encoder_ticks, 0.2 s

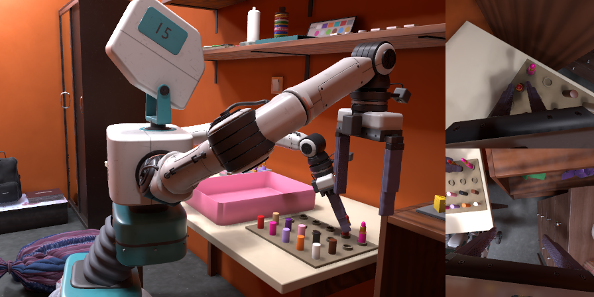R joints 156 64 -129 82 -68 115 -167, 389 -470 246, 0 0 -100, 0 -100 0, 128. L joints 102 -9 -104 54 98 -62 28, 604 -137 44, 35 -24 -91, -57 -82 0, 35. Torso joints 215. Base. Camera -87 -1075 463, 30 94 -17, 95 -30 2
3817,2775,577,2977,1277,3358,151,128,3213,1950,863,2660,3159,1341,2371,35,215,0,0,2048

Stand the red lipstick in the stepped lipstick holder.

3817,2775,577,2977,1277,3358,151,128,3214,1950,864,2660,3160,1340,2370,0,214,0,0,2048
